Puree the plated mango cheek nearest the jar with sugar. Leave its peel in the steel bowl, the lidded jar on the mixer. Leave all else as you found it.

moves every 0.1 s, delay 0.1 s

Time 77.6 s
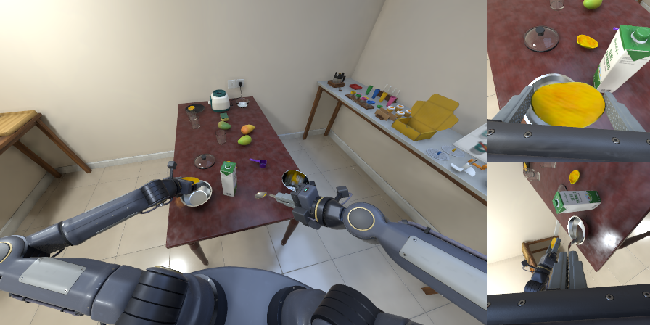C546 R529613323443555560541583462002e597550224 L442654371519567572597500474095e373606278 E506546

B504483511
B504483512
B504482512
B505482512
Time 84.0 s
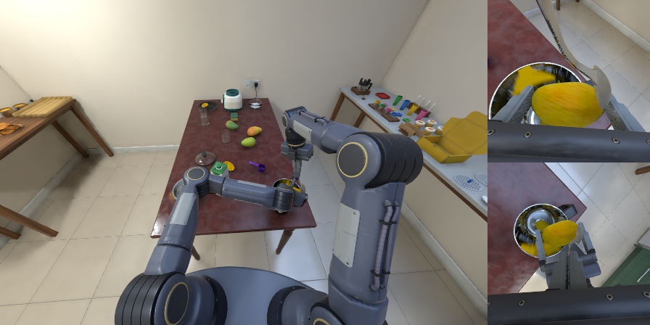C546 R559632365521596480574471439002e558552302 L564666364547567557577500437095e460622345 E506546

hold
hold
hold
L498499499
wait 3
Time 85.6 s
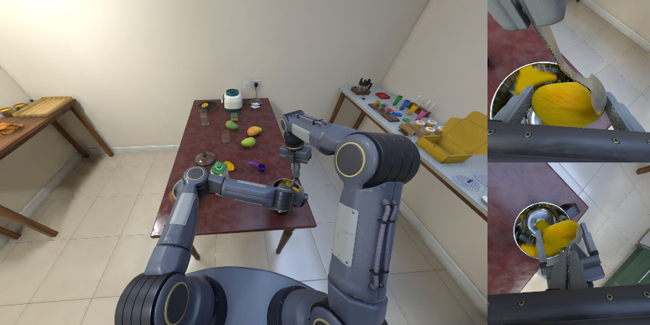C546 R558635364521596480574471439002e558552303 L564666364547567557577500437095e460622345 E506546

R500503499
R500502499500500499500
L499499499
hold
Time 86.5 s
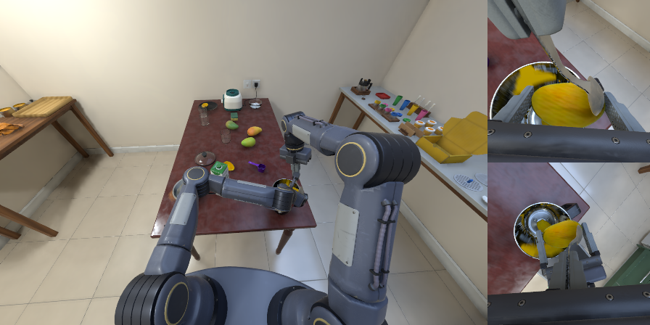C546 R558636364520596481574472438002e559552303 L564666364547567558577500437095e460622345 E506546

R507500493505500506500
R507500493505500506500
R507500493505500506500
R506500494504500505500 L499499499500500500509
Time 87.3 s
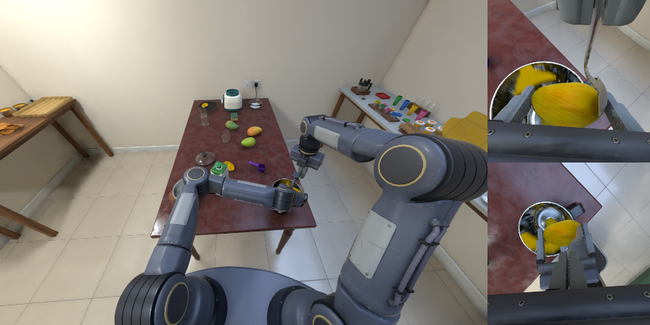C546 R563634360504600494576493436002e569546291 L564666364547567558577500437093e460622345 E506546

R506502494505499506500
R506503494505500506500
R506503494505500506500
R505504494506500506500
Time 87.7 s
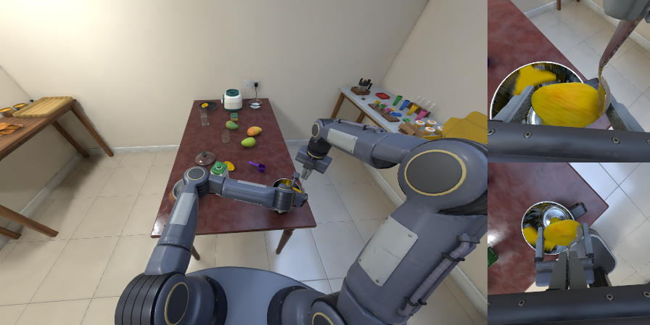C546 R565634359496600501577504436002e573544286 L564666364547567558578501437093e460622345 E506546

R505504494506500506500
R505504494506500507500
R505504494505500507500
R505504494505500507500
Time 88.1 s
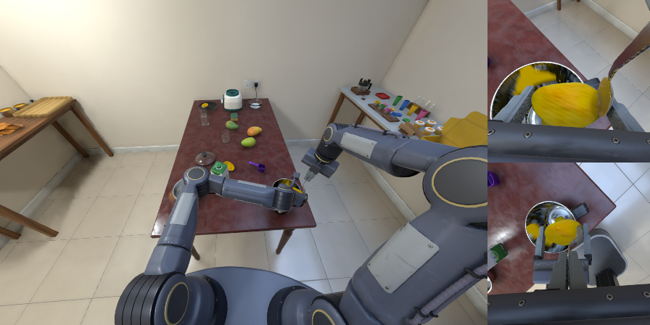C546 R568634357487599508576515437002e578543280 L564666364546567558578501437093e460622345 E506546

R504505495505500507500
R504506495506500507500
R503506495506499507500
R503506495506500507500
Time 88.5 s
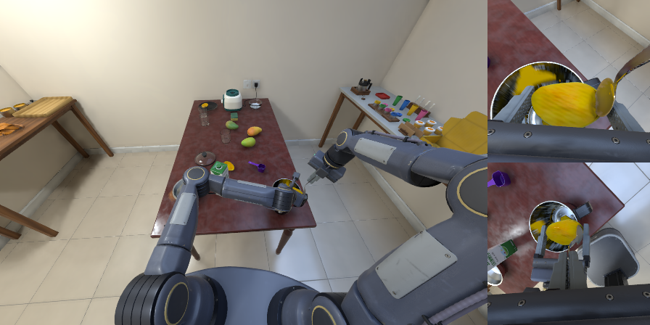C546 R570634355478596515574527438002e581542276 L563666364546567558577501437093e460622345 E506546

R503506495506500507500
R503506495506500507500
R502507495506499507500
R502507495506500507500
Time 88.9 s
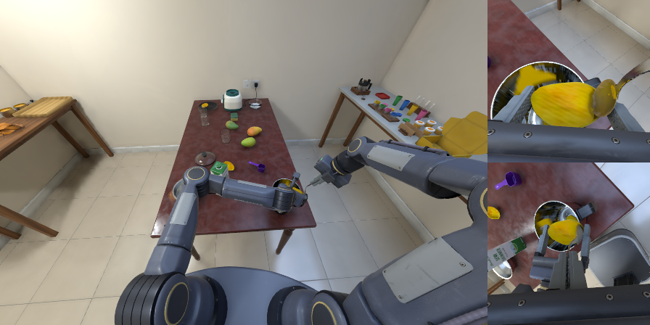C546 R572635353469592523571538441002e584542272 L563666364546567558578501437094e460622345 E506546

R502507495506500508500
R502507495506500508500 L500498499499500498500
R502507496506499507500
R501507497506500507500
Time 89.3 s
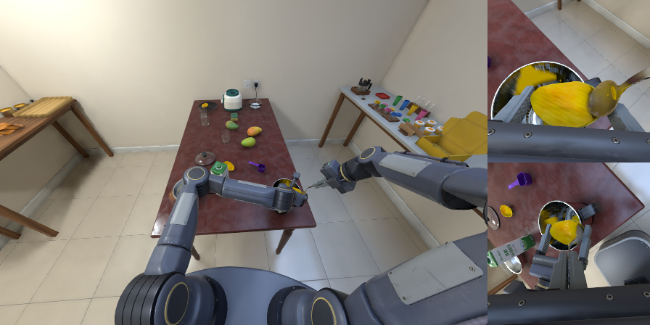C546 R574637351460587530567550444002e587543269 L563666364546567558578501437094e460622345 E506546

R501507497505500507500
R501508497505500508500
R501508498506499508500
R501508498506499507500
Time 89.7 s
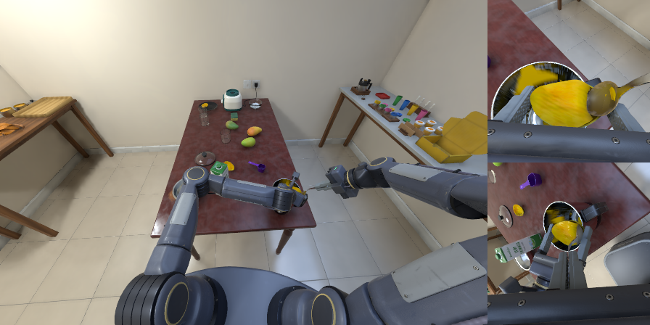C546 R577639350453580537561560448002e589544268 L563666364546567558578501437094e460622345 E506546

R499506499504499505500
hold
R496502500
hold
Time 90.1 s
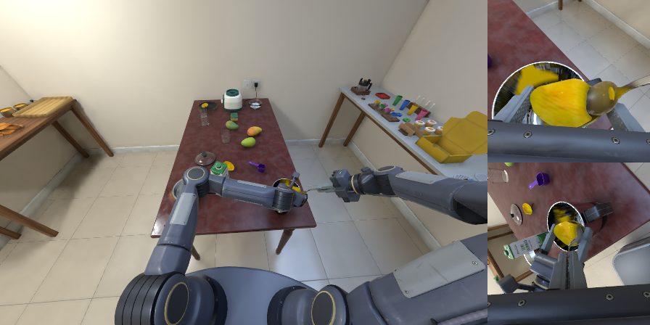C546 R578640349448575540558566452002e591545268 L563667365546567558578501437094e460622345 E506546

hold
R498504499502500503500
R500506498505500506500
R500507496506500508500
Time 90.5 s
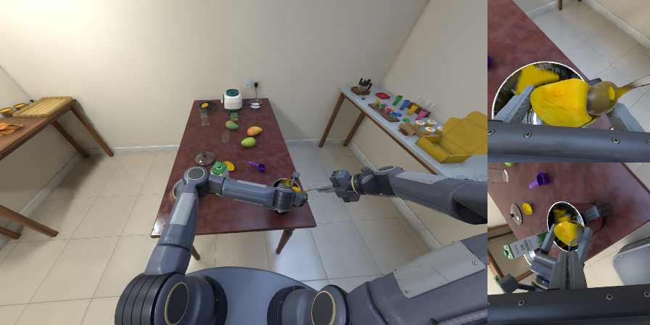C546 R578640349447574541557567452002e592545268 L563667364546567558578501437094e460622345 E506546

R498507495505499507500
R495507494505499507500
R494508494505499507500
R494508493504499507500
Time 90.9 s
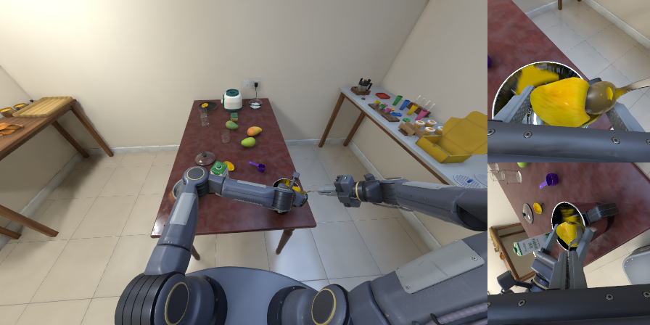C546 R579643348441566547551575458002e595547269 L563667364546567558578501437094e459622345 E506546

R494508493504498508500
R494507495504498507500
R496507499503498507500
R497506502503498507500
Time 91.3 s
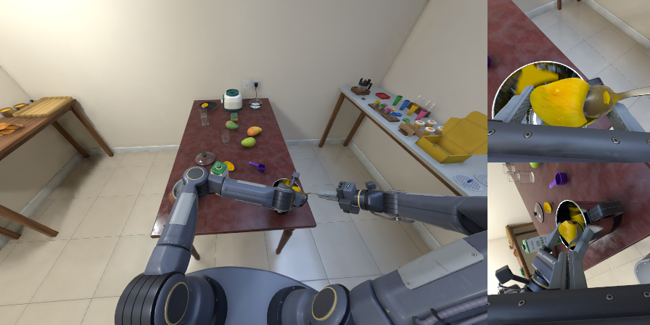C546 R579645346437557552544582464002e599550270 L563667364546567558578501437094e459622345 E506546

R499507504504498507500
R499507504505499506500
R499506503505499506500
R497506501505500506500
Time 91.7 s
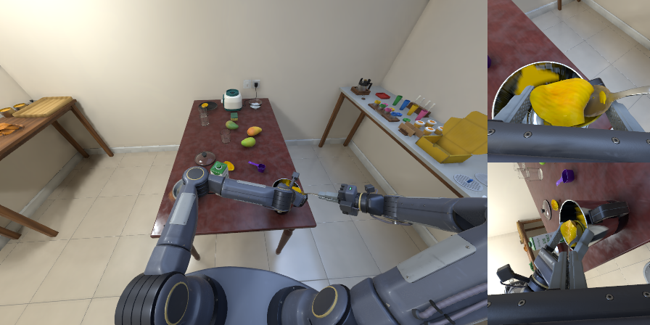C546 R580647347431549553538587468002e604554274 L563667364546567558578501437094e459622345 E506546

R495506498505500505500
R493505496504500505500 L500498497
R492505495504500505500
R493505496504499505500
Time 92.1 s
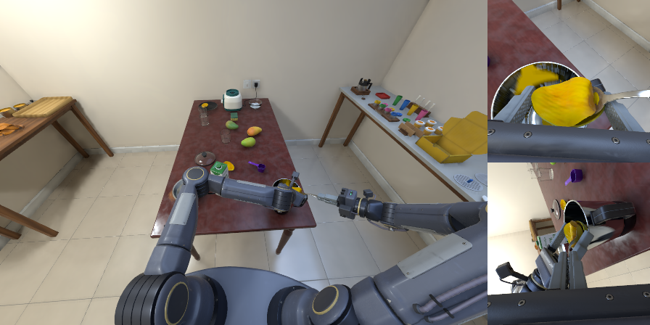C546 R580650346428540557531592474002e608558275 L563666364546567558578500437093e459622345 E506546

R494505498504498505500
R496505501504498506500
R498505504504498506500
R499505505504499505500
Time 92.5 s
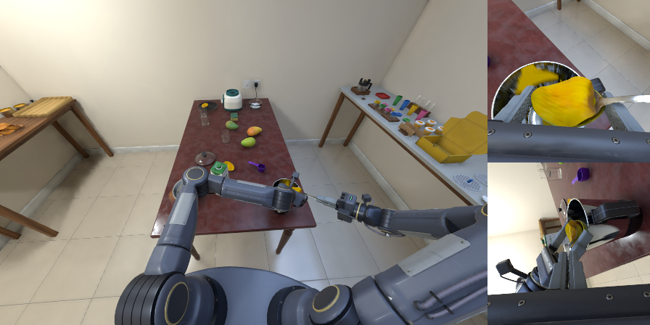C546 R580652346426531560523595480002e613565278 L563666364546567558578500437093e459622345 E506546

R498504505504499505500
R495504502504500505500
R492504500504500505500
R490503499505500505500
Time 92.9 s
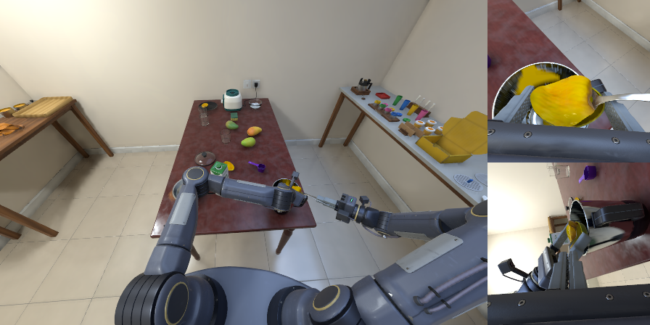C546 R580654347424524560518597484002e616569279 L563666365546567558578500438094e459622345 E506546

R490502500504499505500
R493500504503499504500
R495499507503499503500
R494495507
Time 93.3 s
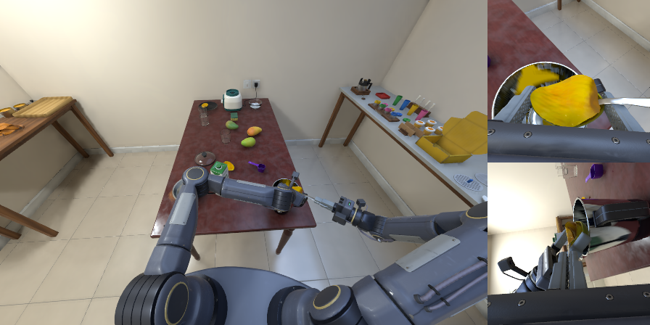C546 R579656347423518561513598488002e619573280 L563666364546567558578500437093e459622345 E506546

R491492505502500502500
R491490503
R493489502
R497491500
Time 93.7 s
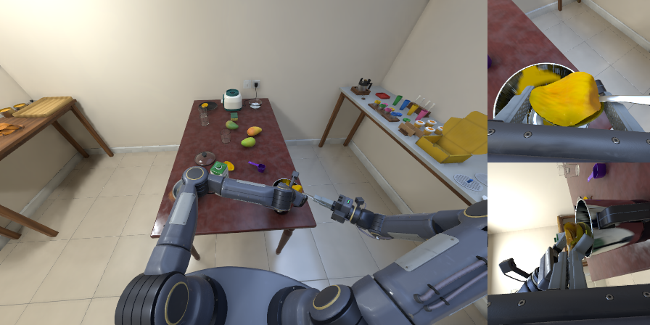C546 R578654348423517561513598488002e618572280 L563666365546567558578500437093e459622345 E506546

R498493499
R499495498
hold
hold
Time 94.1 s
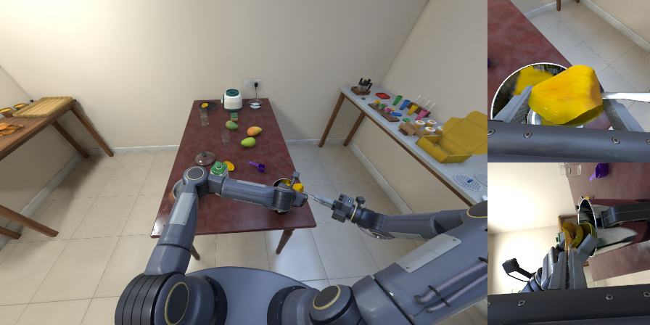C546 R578653348422516561512599489002e618572280 L563666364547567558578500437093e459622345 E506546

hold
L499501498500501500504
hold
hold
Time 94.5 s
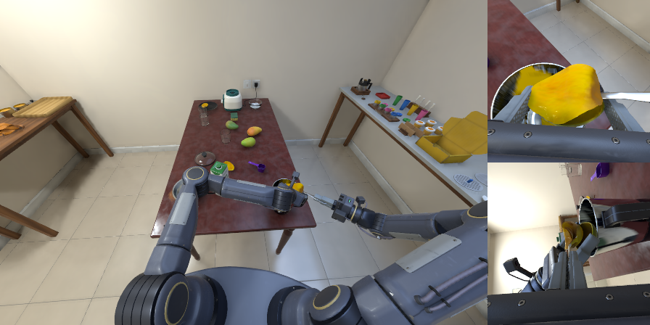C546 R578652348422516561512599489002e618572280 L563666364547567558577500437093e459622345 E506546

hold
hold
L499501499499500500507
hold
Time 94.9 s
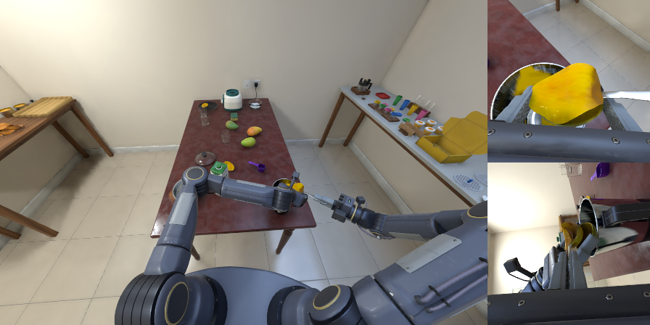C546 R578652348422516561512599489002e618572280 L563666364547567558577500436090e459622345 E506546

hold
L499501499500500500500
hold
R495498500 L496501499
